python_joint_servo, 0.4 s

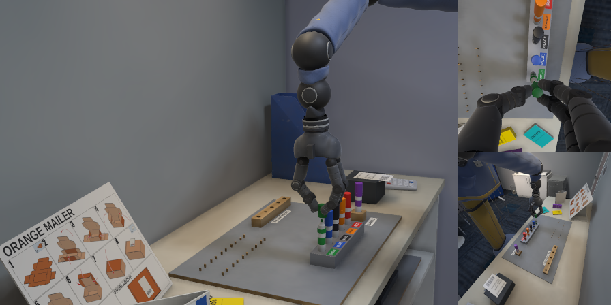R joints 100 40 -117 119 -68 1 3, 626 -195 159, -6 2 -100, -96 29 6, 7, tips 0 -14 176, 15 16 177, -15 15 177. Torso joints 871. Base. Camera 586 1161 603, 18 -96 -23, -98 -18 -3
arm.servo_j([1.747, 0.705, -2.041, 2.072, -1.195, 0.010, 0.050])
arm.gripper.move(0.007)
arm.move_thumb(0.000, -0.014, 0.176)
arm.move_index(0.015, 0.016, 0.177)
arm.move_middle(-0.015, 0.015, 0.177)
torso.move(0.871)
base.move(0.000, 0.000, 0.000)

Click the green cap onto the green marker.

arm.servo_j([1.746, 0.712, -2.042, 2.069, -1.191, 0.013, 0.040])
arm.gripper.move(0.000)
arm.move_thumb(0.000, 0.006, 0.166)
arm.move_index(0.015, -0.001, 0.171)
arm.move_middle(-0.015, -0.001, 0.171)
